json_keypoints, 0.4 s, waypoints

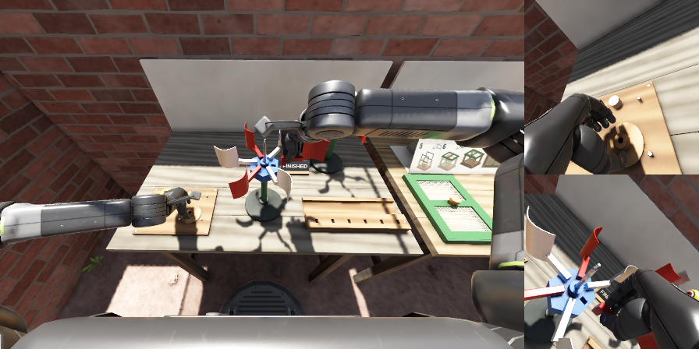R 422 -71 277, 2 0 -100, 98 19 2, 5, tips 17 34 124, 19 56 126, 4 54 124, -12 50 122, -27 50 109. L 380 270 54, 3 -9 -100, -94 -33 0, 46, tips 15 -16 124, 21 -77 125, 4 -77 126, -12 -78 122, -28 -80 109. Base. Head 0 50. Camera 70 1 617, 64 0 -77, 0 -100 0
{"right": {"points": [420.1, -70.8, 397.2, 409.8, -73.6, 277.0, 434.6, -68.9, 277.4], "thumb": [17.0, 34.5, 124.1], "index": [19.1, 56.0, 125.8], "middle": [4.2, 53.5, 124.3], "ring": [-12.0, 49.8, 121.6], "little": [-27.1, 50.2, 108.8]}, "left": {"points": [376.5, 280.4, 173.5, 348.6, 259.3, 54.1, 410.8, 281.0, 53.9], "thumb": [15.0, -16.5, 124.1], "index": [20.6, -77.4, 125.1], "middle": [4.2, -77.4, 125.6], "ring": [-12.1, -77.8, 122.0], "little": [-27.9, -80.2, 108.8]}, "base": [0.0, 0.0, 0.000], "head": [0.000, 0.871]}

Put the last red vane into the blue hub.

{"right": {"points": [422.9, -42.9, 394.8, 416.0, -44.8, 274.6, 435.9, -42.8, 275.1], "thumb": [15.8, 68.0, 108.2], "index": [18.9, 34.2, 115.3], "middle": [4.4, 46.0, 120.8], "ring": [-12.1, 45.6, 119.3], "little": [-27.1, 50.1, 108.7]}, "left": {"points": [375.7, 280.3, 174.1, 347.9, 259.2, 54.6, 410.2, 280.9, 54.5], "thumb": [15.1, -16.2, 124.2], "index": [20.6, -77.6, 125.2], "middle": [3.4, -77.2, 124.9], "ring": [-12.1, -77.6, 122.0]}, "base": [-0.7, -0.5, 0.000]}
